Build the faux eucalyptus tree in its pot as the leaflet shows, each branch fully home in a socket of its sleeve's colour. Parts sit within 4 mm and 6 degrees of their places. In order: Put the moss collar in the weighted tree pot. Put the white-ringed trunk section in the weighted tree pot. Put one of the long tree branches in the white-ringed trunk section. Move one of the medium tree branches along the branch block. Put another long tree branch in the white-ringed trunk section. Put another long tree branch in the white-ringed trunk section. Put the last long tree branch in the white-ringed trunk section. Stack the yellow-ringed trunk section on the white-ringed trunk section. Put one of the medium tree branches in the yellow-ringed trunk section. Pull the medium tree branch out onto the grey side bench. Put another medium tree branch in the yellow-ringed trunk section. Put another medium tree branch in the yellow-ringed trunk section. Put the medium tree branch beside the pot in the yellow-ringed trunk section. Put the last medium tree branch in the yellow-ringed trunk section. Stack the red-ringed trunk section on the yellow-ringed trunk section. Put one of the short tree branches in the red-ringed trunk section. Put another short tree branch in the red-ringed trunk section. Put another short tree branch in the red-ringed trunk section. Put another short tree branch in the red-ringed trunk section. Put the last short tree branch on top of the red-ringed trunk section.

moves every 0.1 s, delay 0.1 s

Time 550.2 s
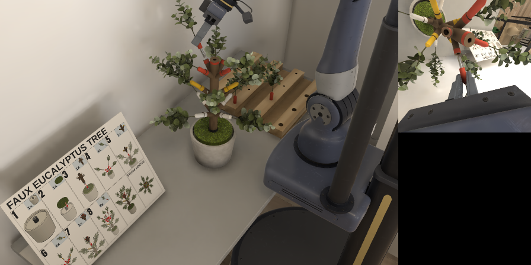C545 R497689522444578471488457411011e586617483

R501503499
R502503499
R503503498
R503502498
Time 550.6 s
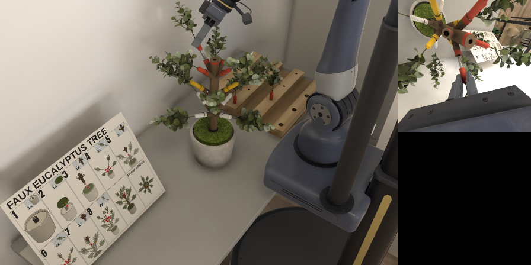C545 R497691522445578470487456411011e586617483

R502502499
R502503499
R503504498
R503504497
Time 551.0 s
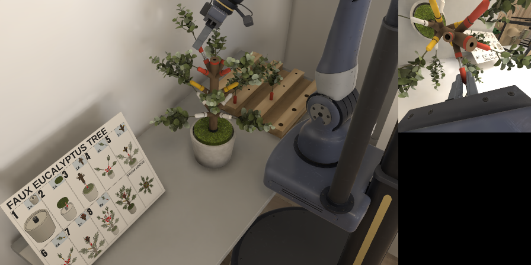C545 R498692521445578470487456411011e586617483

R503504497
R503504498
R503504498
R503504498
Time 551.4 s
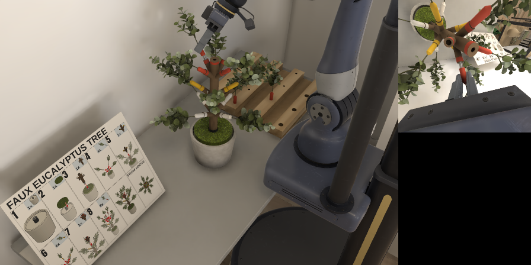C545 R499694520445578470487456411011e586617483

R503504497
R503504497
R503503498
R502502499
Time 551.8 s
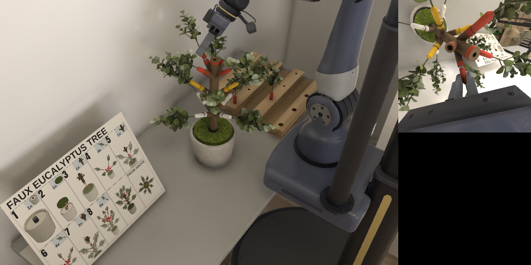C545 R500696519445578470487456411011e587617482

R502502499
R502503498
R503504498
R500500501
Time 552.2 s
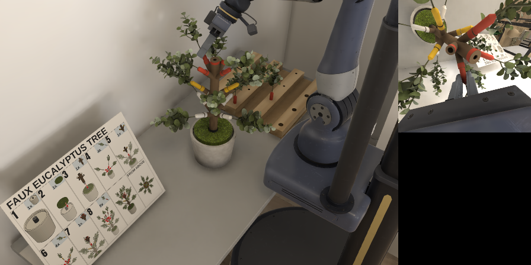C545 R500697518444577470487456411011e587617482

hold
hold
hold
hold
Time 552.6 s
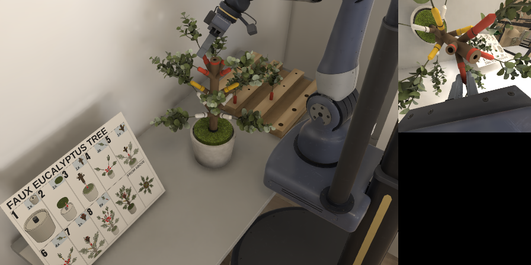C545 R500697518445578470487456411011e587617482

hold
R501500500500500500519
hold
hold
hold
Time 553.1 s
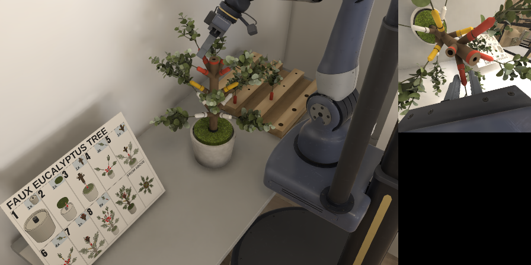C545 R500697518445578470487456411030e587617482

hold
hold
R502497502
R505492503
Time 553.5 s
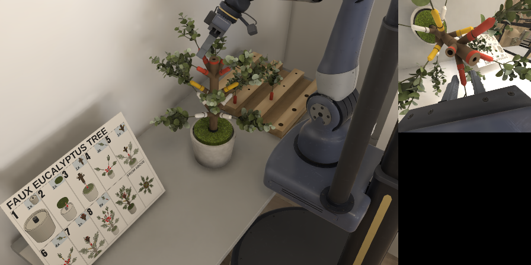C545 R500696519445578470487456411030e587617482

R511483507502499501540
R518471513508498503540
R523465519515497506540
R526467524521495507540
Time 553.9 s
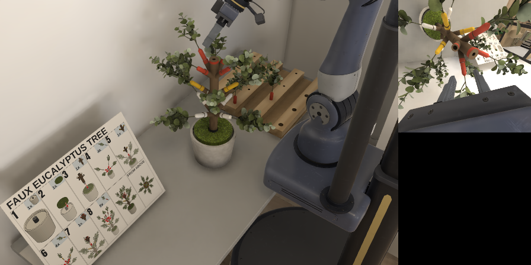C545 R506687523443578475490464407047e591617478

R525482531523494504538
R523510540519493498500
R523533546514492493500
R525543548510491491500
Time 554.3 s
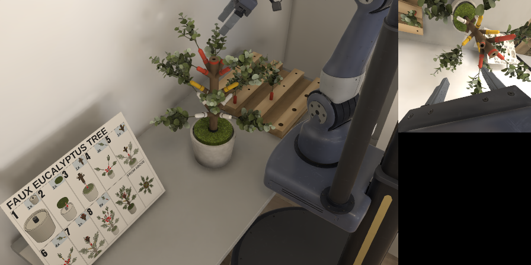C545 R518687540444582494502494400088e593617474

R529544545509490490500
R532545541508489490500
R536546537507488490500
R539546533506488490500
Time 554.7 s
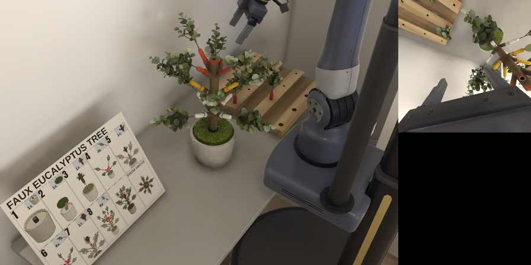C545 R532706558457590495519504402090e586618490

R541546530505487490500
R543546525504486491500
R545546521502485492500
R546545516501485492500
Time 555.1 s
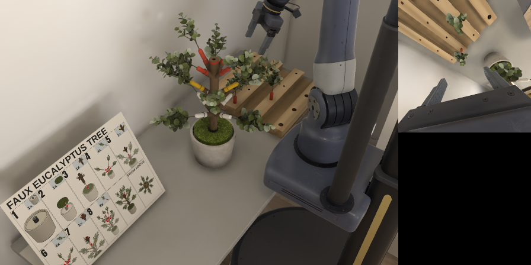C545 R550725569470595493539506408090e584621506

R545543512500485493500
R541539508500486495500
R533531504499489496500
R524522501499492497500
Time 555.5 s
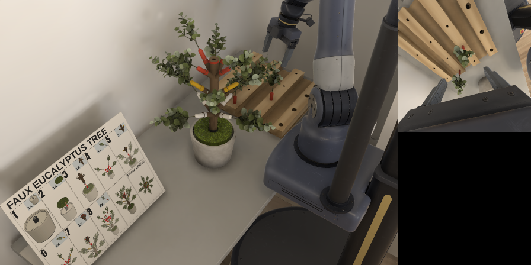C545 R568742573479597487557501418090e586627520

R515513500500495498500
R507506500500498499500
R502503499
hold
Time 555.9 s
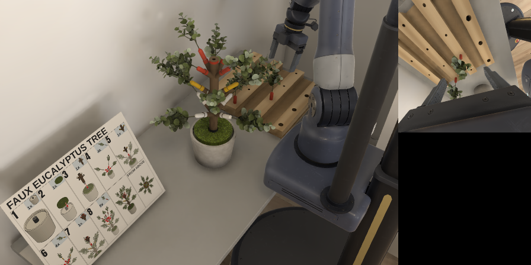C545 R572745573481597485561500421090e587628522

hold
R500499500500499500500
hold
hold
hold
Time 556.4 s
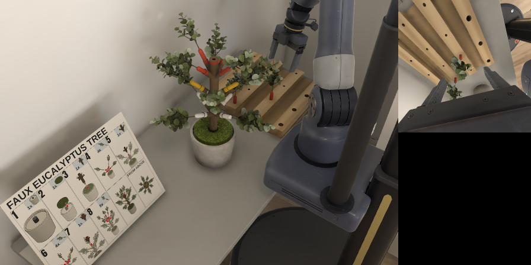C545 R572746573481597485562500421090e587628523

hold
R500500499
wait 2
R499507498
R497516497
R494528495
R492536494
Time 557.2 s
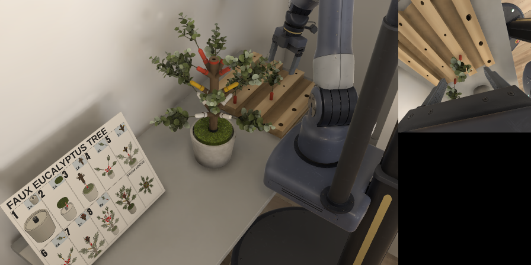C545 R571749572481597485562500421090e587630525

R492536494501500500500
R494531494
R496520496
R498509498501501500460
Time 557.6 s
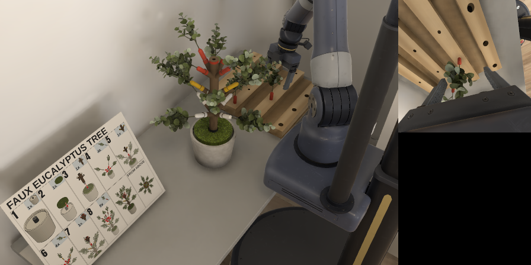C545 R568764570481597485562500422090e584636534

R499503499501501500460
R500501499500500500460
R501500500500500500460
R501499500500500500460
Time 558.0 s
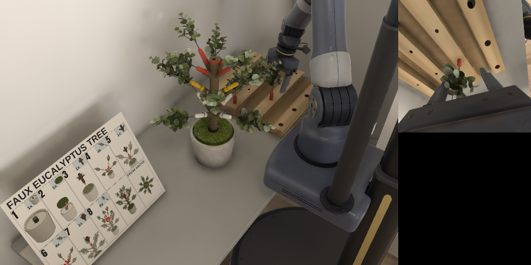C545 R567767569481597486562500421064e584637535

R500499499500500500460
R500499499500500500490
R500499499500500500490
R500499499500500500490
R500496499
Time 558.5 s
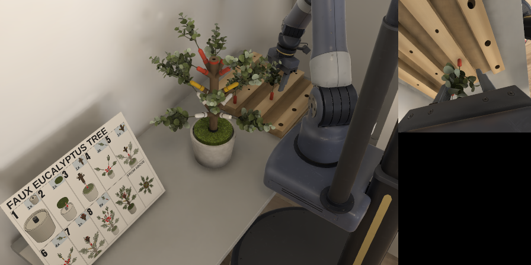C545 R567767569481597486561501421055e584637535

R500491500
R501484500
R501476500
R499466505504500501500
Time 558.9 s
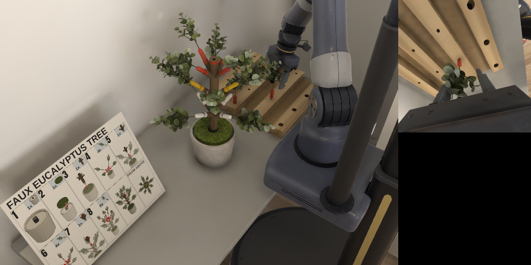C545 R567761570481597486561501421055e584633530

R498458511508500501500
R495449513510500502500
R491444511511501504500
R486444503508502506500
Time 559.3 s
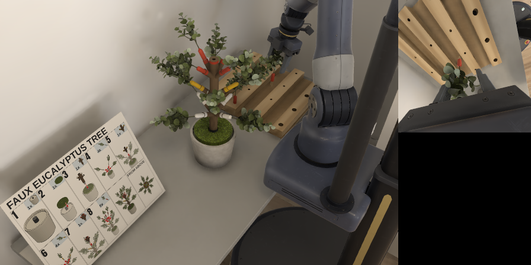C545 R566742574479598498561512422055e586624513

R481448493503502508500
R475452482498502510500
R470455473493502512500
R467458465488501513500
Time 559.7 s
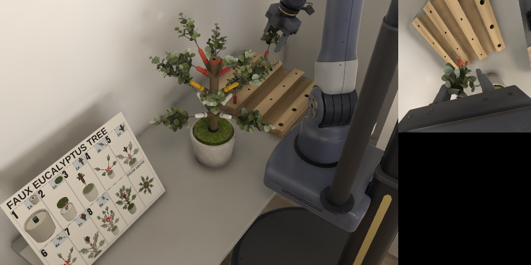C545 R557720569467594502556521420055e587619496

R465458458484499514500
R467458455482497514500
R469456453482495513500
R474455453482494513500
